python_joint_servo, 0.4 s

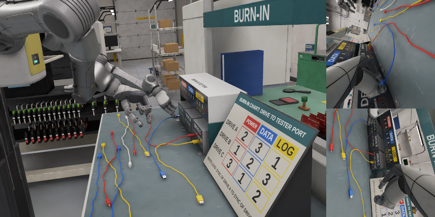R joints 78 66 -126 138 -6 -73 78, 512 -249 208, 34 -46 -82, 80 60 0, 11, tips 15 31 134, 16 70 135, 7 47 80, -11 43 71. L joints 39 49 -65 62 -47 27 49, 708 275 48, 59 1 -81, -2 100 0, 3, tips 16 -37 135, 17 -64 136, 7 -49 67, -11 -47 60. Torso joints 906. Base. Camera 459 -1195 523, 12 95 -28, 99 -15 -7
right.servo_j([1.356, 1.155, -2.193, 2.408, -0.097, -1.282, 1.353])
right.gripper.move(0.011)
right.move_thumb(0.015, 0.031, 0.134)
right.move_index(0.016, 0.070, 0.135)
right.move_middle(0.007, 0.047, 0.080)
right.move_ring(-0.011, 0.043, 0.071)
left.servo_j([0.674, 0.860, -1.133, 1.082, -0.815, 0.466, 0.863])
left.gripper.move(0.003)
left.move_thumb(0.016, -0.037, 0.135)
left.move_index(0.017, -0.064, 0.136)
left.move_middle(0.007, -0.049, 0.067)
left.move_ring(-0.011, -0.047, 0.060)
torso.move(0.906)
base.move(0.000, 0.000, 0.000)

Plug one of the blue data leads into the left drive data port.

right.servo_j([1.357, 1.154, -2.192, 2.407, -0.096, -1.281, 1.353])
right.move_middle(0.006, 0.047, 0.080)
left.servo_j([0.692, 0.836, -1.133, 1.031, -0.803, 0.497, 0.846])
left.gripper.move(0.000)
left.move_thumb(0.022, -0.050, 0.131)
left.move_index(0.019, -0.050, 0.131)
left.move_middle(0.007, -0.048, 0.068)
